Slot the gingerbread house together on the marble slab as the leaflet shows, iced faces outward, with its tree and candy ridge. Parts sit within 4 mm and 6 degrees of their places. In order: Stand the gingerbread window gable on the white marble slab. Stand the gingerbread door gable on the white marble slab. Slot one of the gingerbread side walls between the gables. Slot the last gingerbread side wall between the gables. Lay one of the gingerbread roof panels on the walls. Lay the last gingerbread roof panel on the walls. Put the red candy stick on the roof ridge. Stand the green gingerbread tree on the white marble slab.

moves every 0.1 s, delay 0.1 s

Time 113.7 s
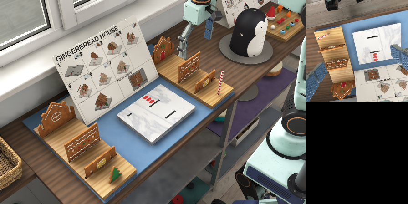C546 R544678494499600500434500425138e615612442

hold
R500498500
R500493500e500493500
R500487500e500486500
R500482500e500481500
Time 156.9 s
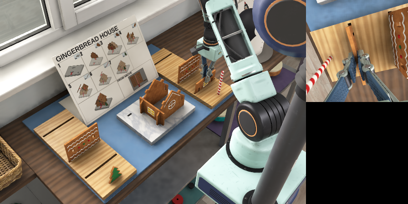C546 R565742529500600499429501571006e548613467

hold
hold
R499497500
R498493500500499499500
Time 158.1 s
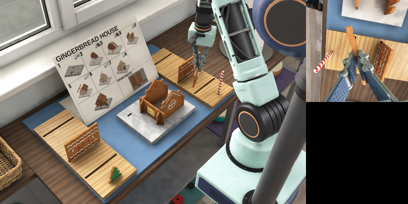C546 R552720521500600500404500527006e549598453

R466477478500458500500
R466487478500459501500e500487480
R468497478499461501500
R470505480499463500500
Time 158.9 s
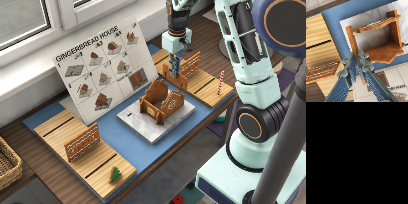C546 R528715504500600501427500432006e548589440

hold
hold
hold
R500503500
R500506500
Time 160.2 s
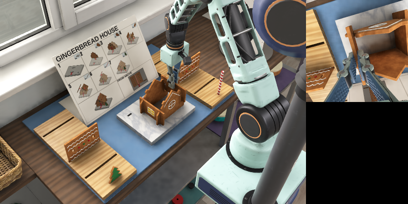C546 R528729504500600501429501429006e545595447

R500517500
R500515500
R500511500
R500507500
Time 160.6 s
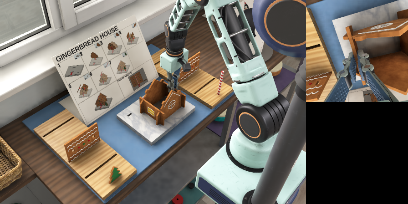C546 R528737504501600501429501429006e543599451

hold
hold
R500501500500500500528
hold
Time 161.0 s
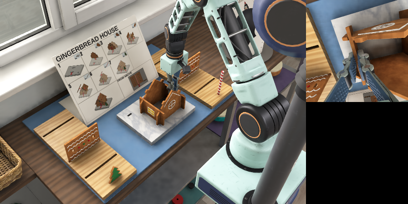C546 R528739504500600501429501429006e543600452

hold
hold
hold
hold
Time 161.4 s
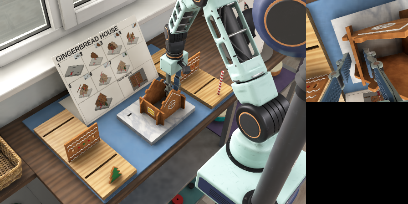C546 R528739504500600501429501429034e543600452

R500499500
R500495500
R500490500
R501484501500499500500
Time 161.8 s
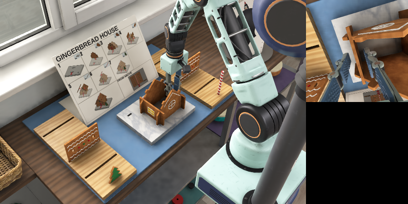C546 R528737504500600501429501429034e543599451

R502478502500497500500
R504474508499491500500
R507474515499483500500
R511478525500474500500
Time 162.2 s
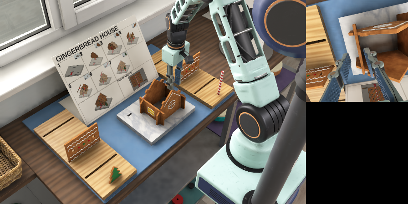C546 R529726508500600500440500420034e548594448

R514481531500467500500
R516485535500462500500
R517489537500459500500
R518493537500458500500
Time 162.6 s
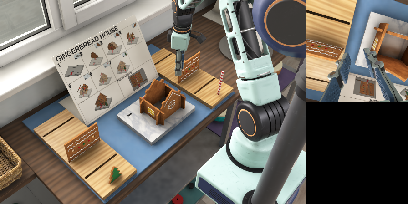C546 R535720520500600501483501401034e554595453

R518495537500459500500
R518497537500460500500
R516499535500462500500
R514502529500468500500e511517517
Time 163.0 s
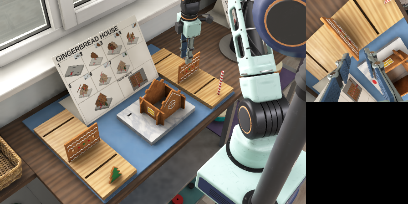C546 R543718536501600501543500410034e563602462

R511504522501475500500
R506505513501484501500
R503505507501492500500
R502504503501497500500
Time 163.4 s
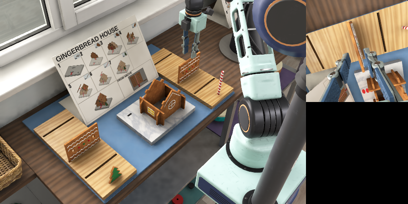C546 R547719544500600501569501428034e567608469

hold
R499499500500500500500
hold
hold
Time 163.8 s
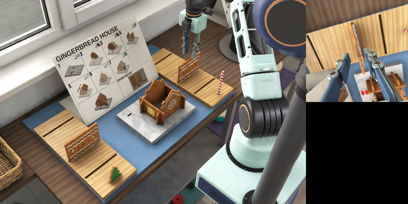C546 R547720545500600501571501429034e568609469

R500504500
R500508500
R500515500
R501520499
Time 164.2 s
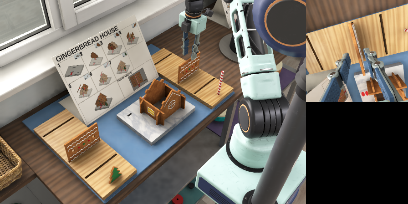C546 R547722545500600501571501429034e567610470

R501526499
R501529500
R500527500
R500522500
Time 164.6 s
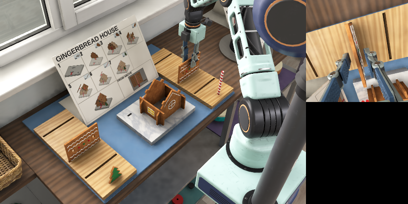C546 R547733545500600501570500429034e567615473

R500516500
R500510500
R500505500
hold
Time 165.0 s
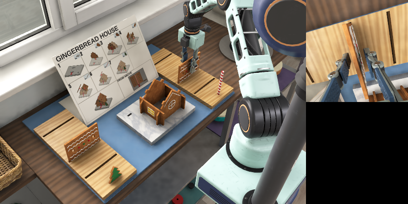C546 R547740545500600501570501429034e567619475

hold
R500500500500500500466
hold
hold
hold
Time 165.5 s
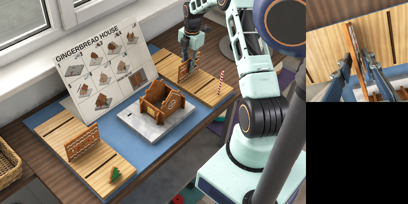C546 R547740545500600501570501429022e567619475

hold
hold
hold
hold
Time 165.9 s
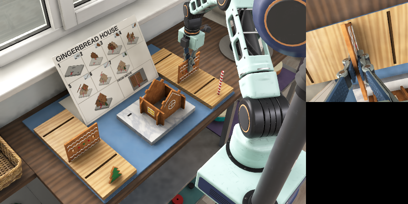C546 R547740545500600501570501429006e567619475

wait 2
R501497500
R500492500
R499484498499501500500
R497477495498504501500
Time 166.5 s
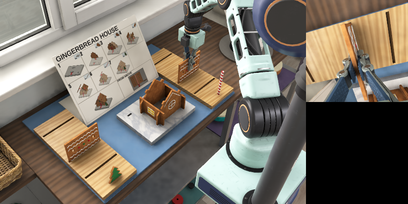C546 R547738545500600501570501429006e567618475

R492468488496510503500
R486461480494515505500
R480456469491522506500
R475456461487527506500
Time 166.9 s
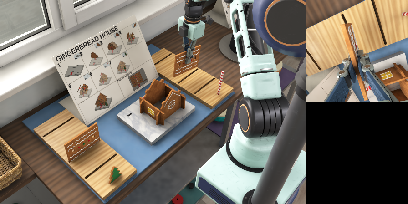C546 R542721536493600494553498415006e568607468

R470456456483531507500
R468458453481533506500
R468462451479534505500
R467466449476535504500
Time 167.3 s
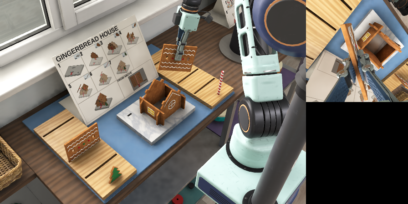C546 R530705519479595478515481403006e568599461

R467476450475533502500
R468487451474531500500
R471506456475528499500
R475525462477524499500
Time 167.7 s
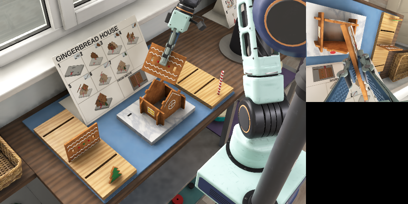C546 R517696498462584461471449419006e568593454

R480542469481519499500
R485550476485514499500
R492547485490509498500
R497538493494506499500
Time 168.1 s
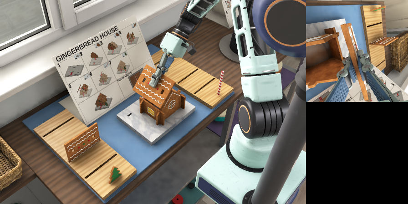C546 R509714486452572451453431445006e566600461

R500524497497503499500
R502512500e496507505
R501504501
hold
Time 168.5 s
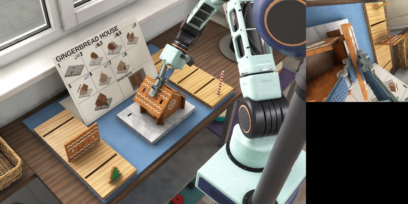C546 R509724485451571450450430450006e564607467

hold
R501500500
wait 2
R500501501
R500502501
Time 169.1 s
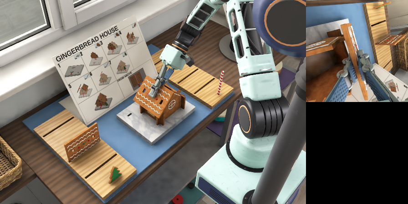C546 R509724485451571450450430449006e564607467

R501503502500501500500
R503504503
R504505504
R504505504500500501500
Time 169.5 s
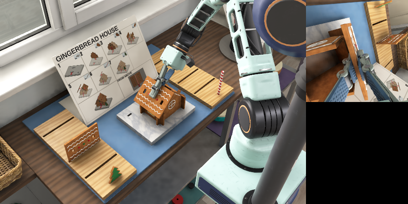C546 R510725486451571450449430450006e564608468

R503504504
R503505503
R502503502
R502502501
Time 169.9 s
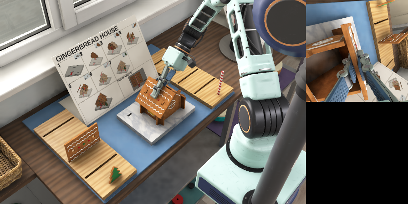C546 R511727487450571450450429450006e565610470

hold
hold
R500501500500500500539
hold
hold
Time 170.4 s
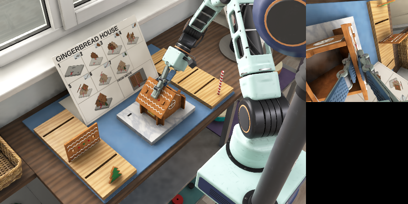C546 R511728488450571450450429450009e565610470

hold
hold
hold
R501498501501500498500
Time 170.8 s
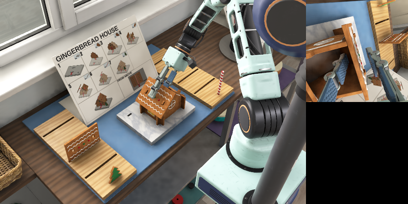C546 R511728488450571450450429450045e565611470

R502495503504500496500
R504491505508500492500
R508486507513500487500
R510481509517500483500
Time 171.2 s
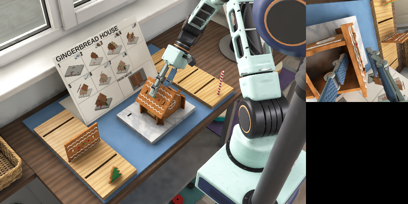C546 R512726489454577455446436446045e563606466

R510478511519500481500
R508478510518501481500
R504479507514503484500
R499482502508506489489
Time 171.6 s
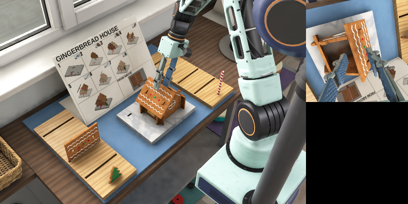C546 R516717493477595478432468434045e556591448

R493486497503509493500
R486489492499512496500
R480490487496515499500
R475494484494519500500
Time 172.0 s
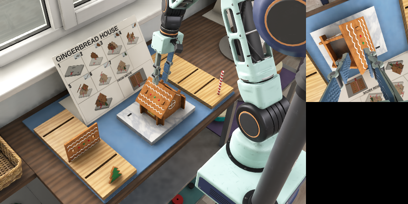C546 R513710492486598486421480442034e552587439

R470499480492524499500
R464506477490528498500
R459512473488532498500
R456515472487535498500
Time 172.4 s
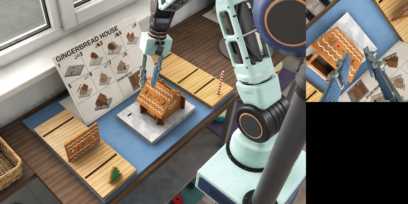C546 R501709483481596481406477475034e547587437

R456516471486535497500
R457516472486533496500
R461515475488530496500
R466513478489526497500
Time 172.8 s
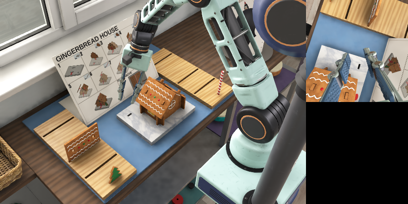C546 R479717470474592472407484534034e535594437

R472511481490522498500
R476509485491518498500
R480508488493514498500
R484508489495511498500
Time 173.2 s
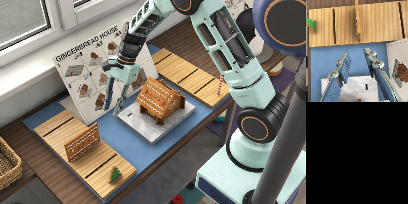C546 R469721463469589468420494560034e530597437

R488508491496508499500
R492507494498505500500
R495507497499503500500
R497505498
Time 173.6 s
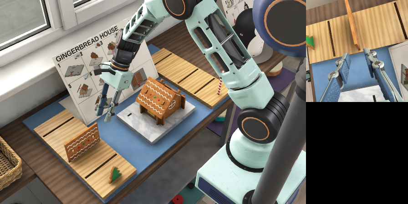C546 R463725459466588467429499570034e526600437

hold
hold
hold
R499503499
R497508497
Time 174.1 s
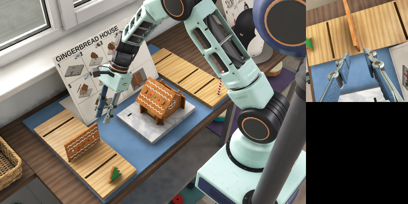C546 R462726458466588467429500571034e526600437

R494514494
R492519492
R491522492
R492521492
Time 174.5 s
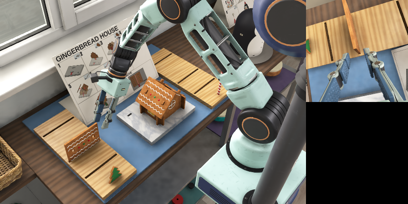C546 R460732456466588467429500571034e523603439

R494516494
R496510495
R498504498
hold
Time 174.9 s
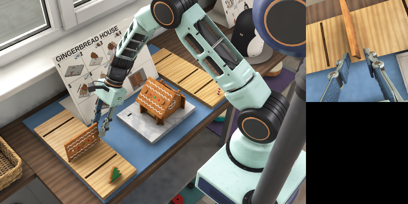C546 R457739453466588467429500571034e520608440

hold
R500500500500500500466
hold
hold
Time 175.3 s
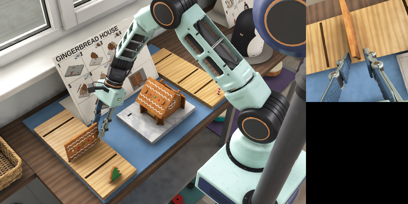C546 R457739453466588467429500571027e520608440

hold
hold
hold
hold
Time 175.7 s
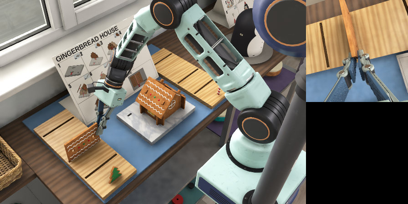C546 R457739453466588467429500571006e520608440

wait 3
R500496500
R500491500
R501484502500498499500
R504478505502496498500
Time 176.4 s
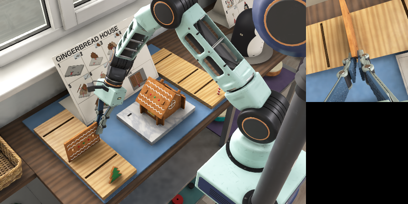C546 R457737453466588467429500571006e520607439

R511471512504492496500
R518465521507487493500
R527462530510480489500
R533462537511475485500
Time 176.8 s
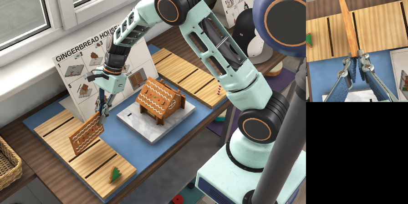C546 R461725458475592469421500562006e523601434

R537462541510473483500
R539462543509472481500e493505495
R541461545507471480500e490509499
R540462544504470479500e489512505
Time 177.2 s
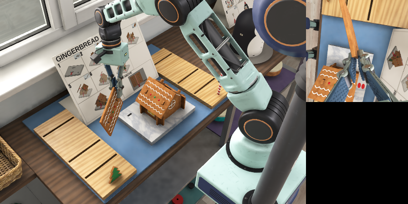C546 R479707477513598483404517523006e521601430

R539464544501471478500
R539468544499472476500
R539481543497474476500
R537497540496476477500
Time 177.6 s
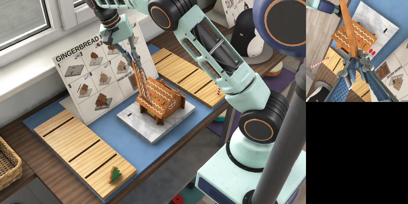C546 R494693494544590495411543488006e518605433

R532519535495480479500
R526537529495483482500
R521551523495487485500
R515556516496490489500
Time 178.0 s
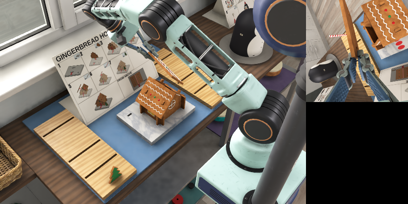C546 R509702510571570508438567458006e510623442

R509550510497493493500
R504539504498496495500
R501525501
R499513499499499499500
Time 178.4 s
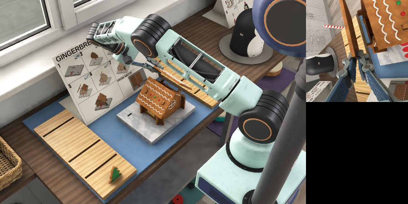C546 R512720514577563511449571451006e506635445

hold
hold
R500500500
hold
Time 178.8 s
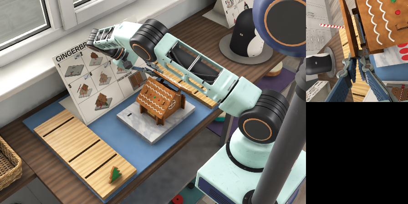C546 R511723513577563511449571450006e506637445

hold
R500501499
R499502499
R498503498501499499500
R498504496
R497505495
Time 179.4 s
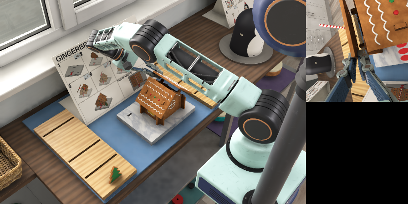C546 R511724513577563512450571450006e505638445

R496505496
R496505496
R496505496500500500500
R498504498
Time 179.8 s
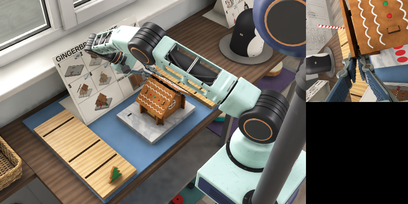C546 R510726511578562512451571450006e504640444

R499502499
hold
hold
R500501500500500500528
hold
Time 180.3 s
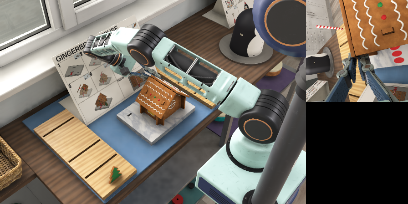C546 R509727510578562512451572450006e504640444

hold
hold
R500499500
hold
